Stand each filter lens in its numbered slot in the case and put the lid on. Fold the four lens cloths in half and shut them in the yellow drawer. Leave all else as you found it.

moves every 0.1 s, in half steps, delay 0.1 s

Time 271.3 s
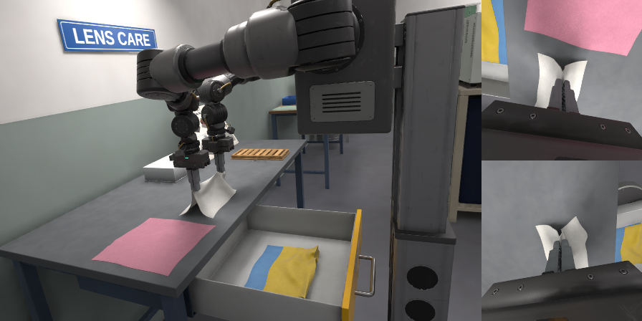C516 R474589536499600500591501459003e516497573 L456588494500600501408500540003e455497438

R511458478e491454494 L512460475e487450484
R511466483e493462495 L510466480e491460485
R509474489 L507474483
R506480491 L503480488
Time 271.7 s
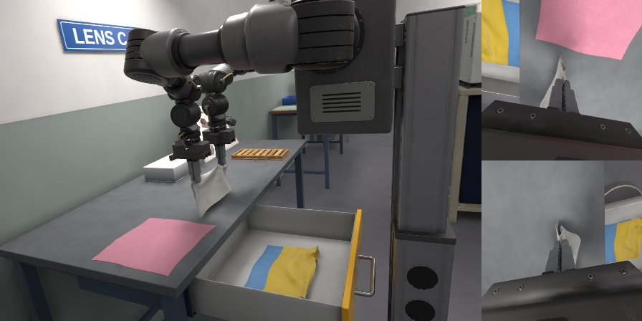C516 R476581532499600500591501460003e515488572 L458581489500600500408500540003e452487435

R502490494499498497500 L503490493
hold
hold
hold
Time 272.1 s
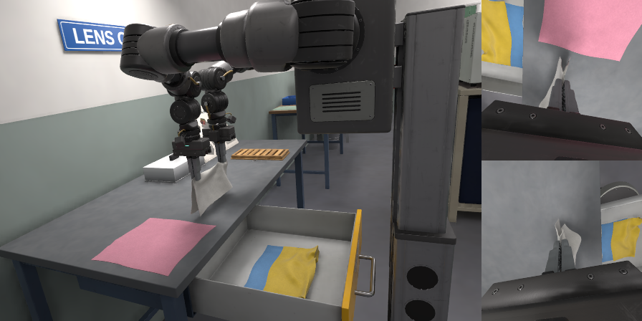C516 R477579531500600500592500460003e514486572 L458579488500600500408500540003e452485433

hold
hold
hold
hold
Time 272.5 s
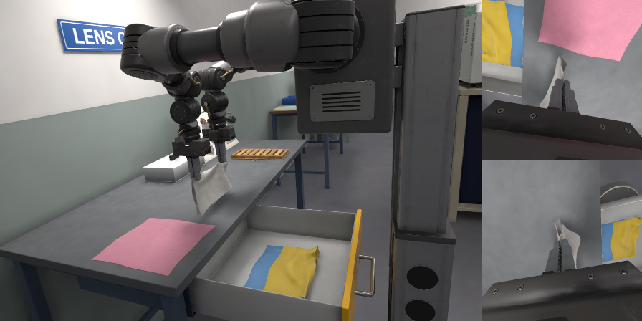C516 R477579531500600500592500460003e514486572 L458579488500600500408500540003e452485433

hold
hold
hold
hold
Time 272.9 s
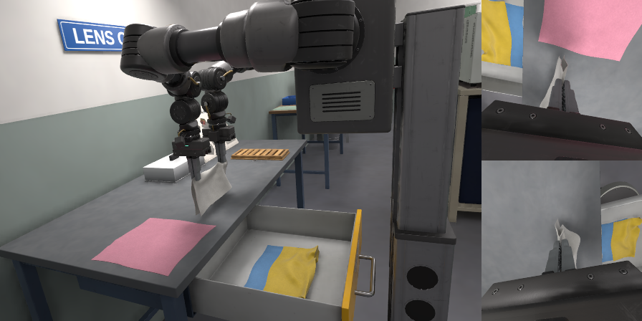C516 R477579531500600500592500460003e514486572 L458579488500600500408500540003e452485433

hold
hold
hold
hold
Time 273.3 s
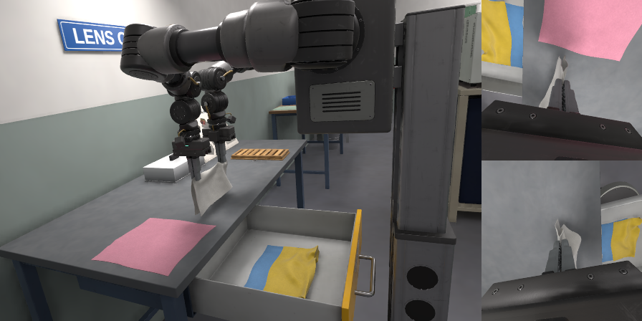C516 R477579531500600500592500460003e514486572 L458579488500600500408500540003e452485433

hold
hold
hold
hold
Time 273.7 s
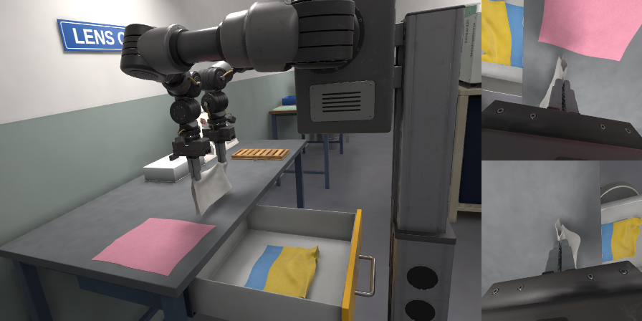C516 R477579531500600500592500460003e514486572 L458579488500600500408500540003e452485433

hold
hold
R504500495 L502500494
R506500490 L505500487
R512498481 L510500480
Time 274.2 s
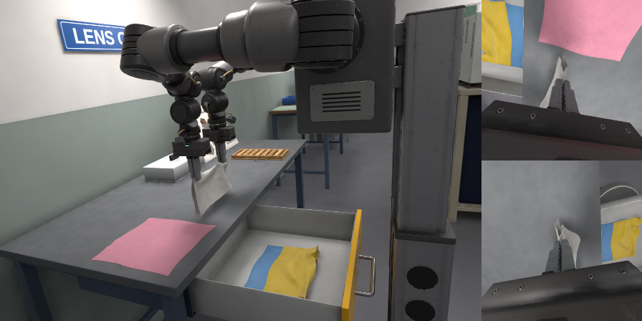C516 R477579531500600500592500460003e514486572 L459579488500600500408500540003e452485433

R514498476e492488493 L514498476
R519498469e487480484 L519498469499500497500
R523498464501500498500e484482481 L522498461
R527498455 L525500454
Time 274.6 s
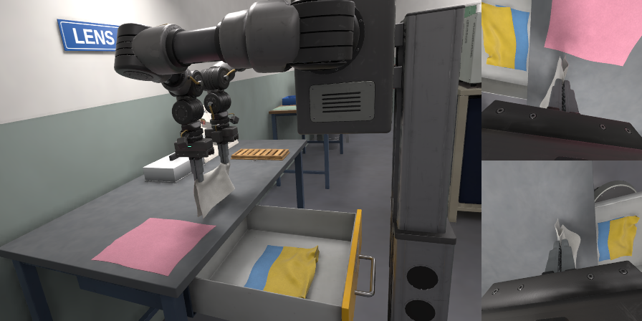C516 R480579526500600500592500460003e513484570 L462579483501600500408501540003e450485429

R530500452499500497500 L529500449
R532500448 L530500447499500497500
R532500448499500497500 L532498448e490482472
R531498445 L532498448e494476478
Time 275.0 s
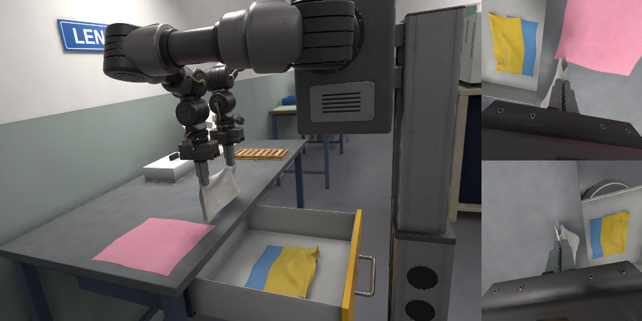C516 R486578516501600499592498460003e510484567 L467579473502600500408502540003e446486422

R532498448499500497500 L530498447498500499500e491478475
R532498448 L532500446497500497500e490492472
R532498448e474492457 L530498447
R532502448499500497500e472480452 L532500448
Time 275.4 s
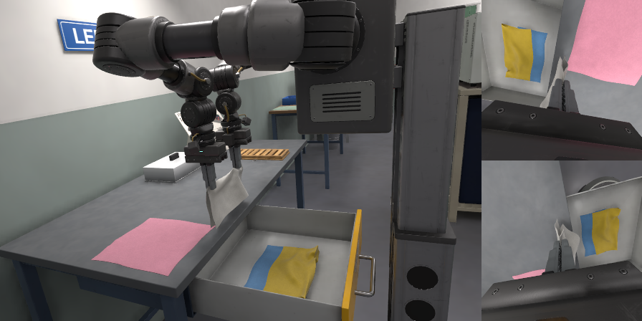C516 R492578506502600499592497460003e505485561 L473578463503600499408503540003e445482417

R534502449500500496500e473486455 L534502449499500497500
R537504452e476498458 L537504450498500495500
R540506454500500496500 L540508454
R542510459498500495500 L544512460498500495500
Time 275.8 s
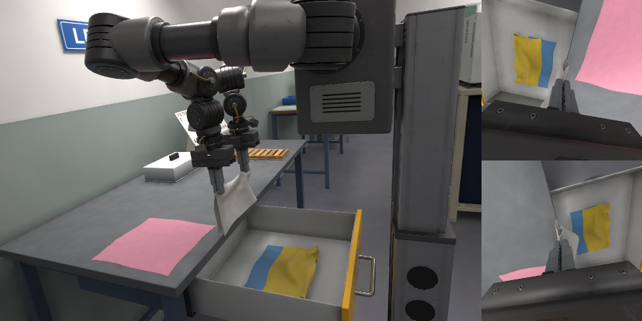C516 R499579496504600499592495460003e500483552 L480579453505600498409505540003e443483412

R545514462496500494500 L547516465498500495500
R548520467496500494500 L548518467496500494500
R551522471496500494500 L548522472496500494500
R551524475499500493500 L551524475497500492500
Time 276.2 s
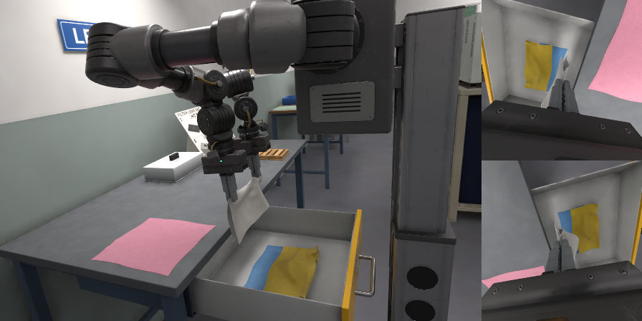C516 R507582488508600497591491460003e497487546 L489582446508600496409509540003e443487411

R552526478497500492500 L552526478497500492500
R552526478497500492500 L552526478497500492500
R552528478497500492500 L552526478497500492500
R552526478497500492500 L552526478497500492500
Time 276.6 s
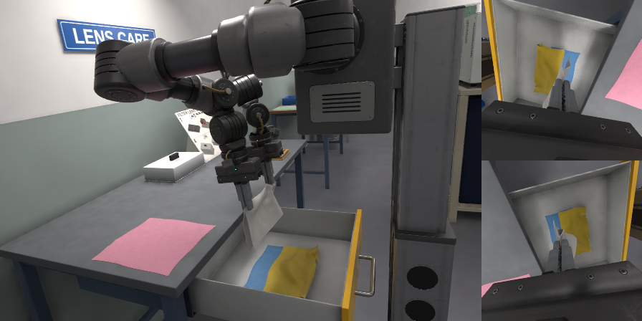C516 R518587484513599494591486460003e495494542 L499587441513599494409514539003e444494414

R552526478497500492500 L550526477496500494500e510538519
R552528478497500492500 L550528477496500494500e511540520
R551528480499500493500 L549528479497500492500e513540516
R549530479498500495500 L549530479497500492500
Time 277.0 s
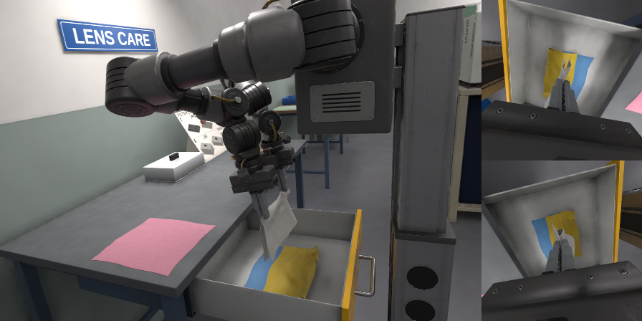C516 R528593479518598493590480461003e495503538 L509593437518598492410519539003e446502417

R548530478496500494500e503542477 L549530479499500493500
R547532480497500492500e506546481 L548532478498500495500e518562503
R547534480497500492500e513558484 L547534480498500495500
R547536480498500495500e515564484 L545536479496500494500
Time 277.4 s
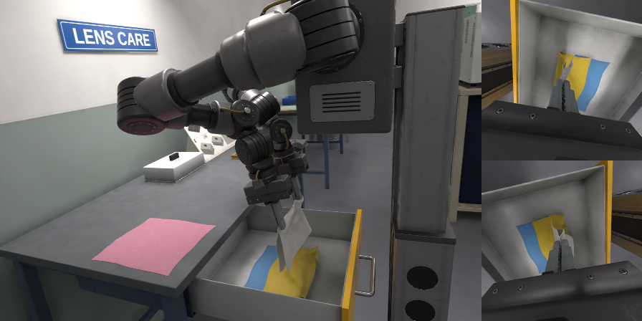C516 R537599475522597491589476461003e495512534 L519599433522597490411524539003e448512419

R544536481498500495500e517560485 L544536481498500495500
R539532483498500495500 L540532482498500495500
R536530484498500495500 L536528484498500495500
R531524487 L529524486
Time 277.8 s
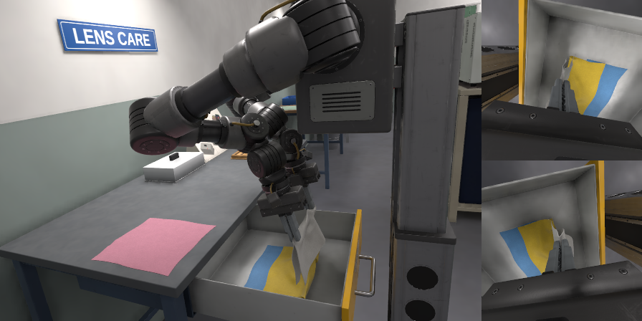C516 R545606472526596489588472461003e498523531 L527606429526596489412528538003e452523419

R525520491499500497500 L523520490499500497500
R518516492499500497500 L518516492499500497500
R515514495 L516512493
R510508496 L510508496
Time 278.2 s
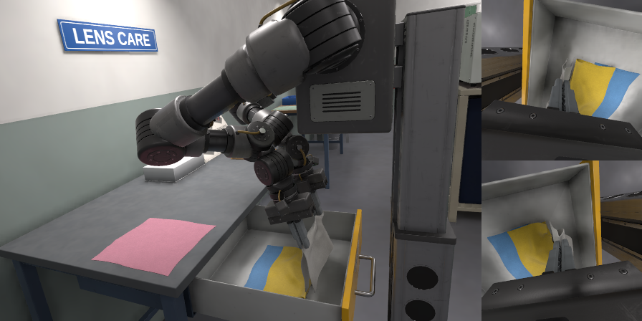C516 R550610470528595488587470462003e501529529 L531610427528595488413530538003e455529419

R508504497 L508506497
hold
hold
R500500500
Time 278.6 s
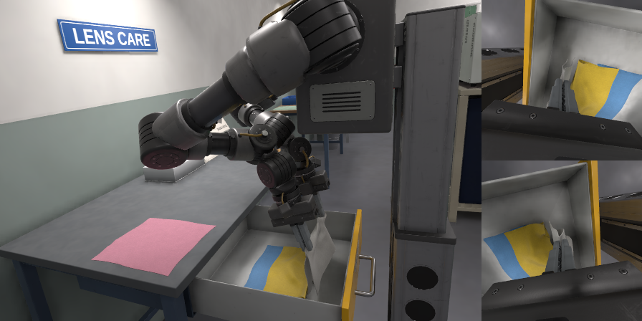C516 R551611469528595488587470462003e501531528 L533611427528595488413530538003e456531419

hold
hold
hold
hold
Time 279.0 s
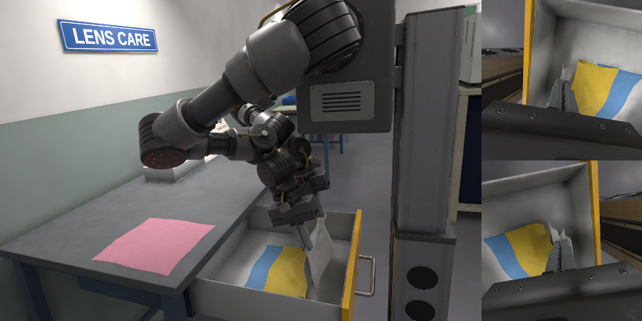C516 R551611469528595488587470462003e501531528 L533611427528595488413530538003e456531419

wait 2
R499506502 L498506499
R497514501499500497500 L497514501501500498500
R495522502 L495522502
R490526503 L491526505
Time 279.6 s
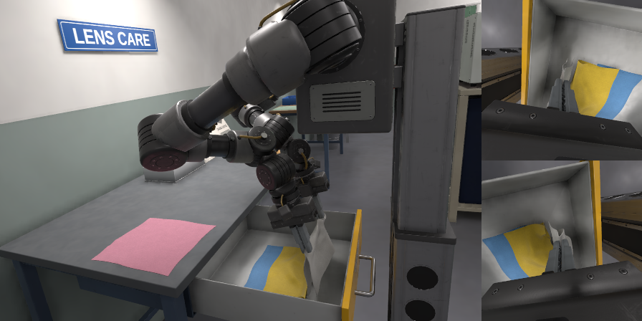C516 R551612469529595488587469462003e502532529 L532612427528595488413531538003e456532418

R487528506 L485526505
R484526509501500503500 L483524506
R481524510 L479522509501500503500
R478520511500500504500 L478522511502500505500
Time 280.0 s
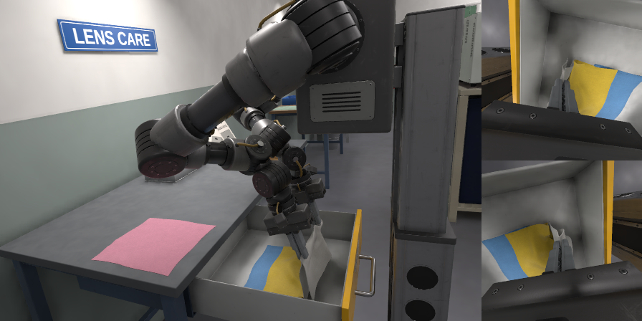C516 R548618470528595488587469462003e504535532 L530617428529595488413531538003e456534414

R477520510 L478520511
R477520510500500504500 L477520508501500503500
R477520510502500505500 L477520510501500503500
R477518510 L477520510502500505500
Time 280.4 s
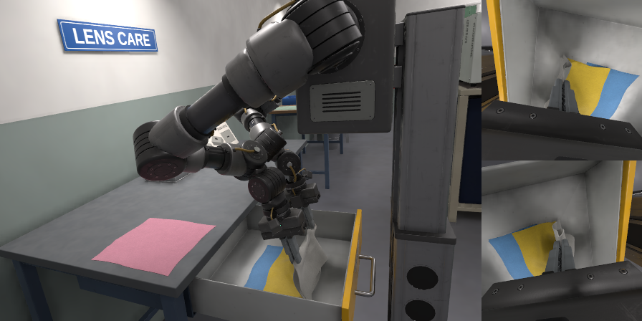C516 R544622472526596488588472462003e506535534 L525622430526596489412528538003e456535411

R477520510503500503500 L477520510502500505500
R477520510502500505500 L477518510502500505500
R478520511502500505500 L477518510502500505500
R476520512502500505500 L477520510504500506500
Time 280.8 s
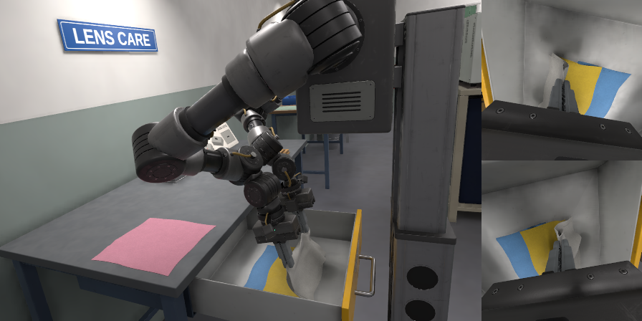C516 R539626474523597490589475461003e506536535 L520625432523597490411525539003e455536410

R476520512503500508500 L475522509503500508500
R477520510503500508500e498498499 L477520510
R477520510501500507500 L477520510502500505500
R474520511502500505500 L477520510502500505500
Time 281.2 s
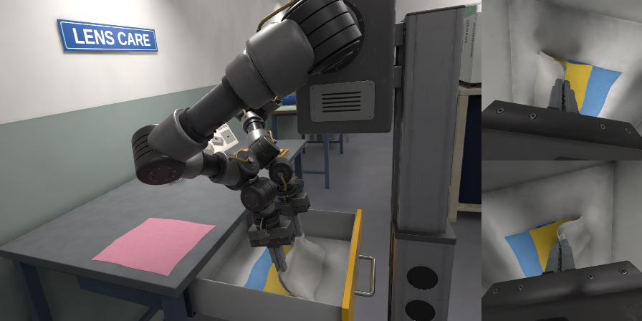C516 R535630476519598492590480461003e507536536 L516630434519598492410521539003e456536409

R476520512502500505500 L477520510503500508500
R477520510504500506500 L477518510503500508500
R478520511504500506500 L477518510
R477520510503500508500 L477520510502500505500e499500502
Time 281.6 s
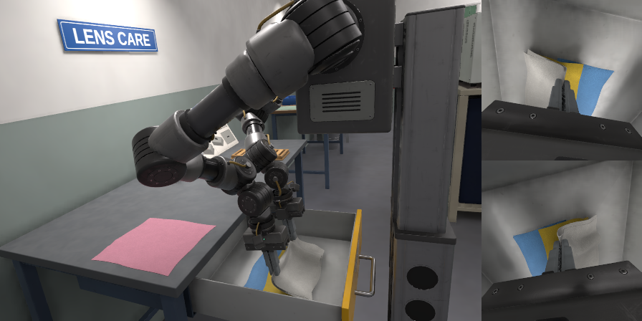C516 R530634478515599494590484461003e507537537 L511633436515599494410516540003e456537408

R477520510501500507500 L477520510502500505500
R477518510502500505500 L477520510503500508500
R478518511502500505500 L477518510
R480516507502500505500e510512506 L480516507502500505500
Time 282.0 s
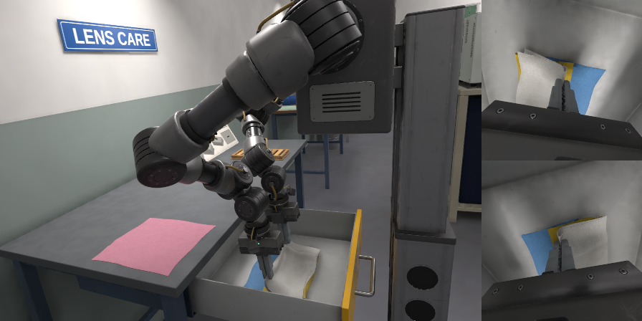C516 R525637481511599495591488460003e508538537 L507637438511599495409512540003e456538408

R485512505e514516508 L484512507502500505500
R489508506501500503500e514514508 L490510504
R494506504
hold
